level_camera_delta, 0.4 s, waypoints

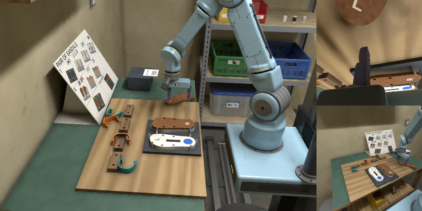R 63 649 1141, -1 99 -11, 99 0 -11, 70. Camera 718, 1 52 86, 100 -2 0

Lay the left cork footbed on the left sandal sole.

R487505565496561493500
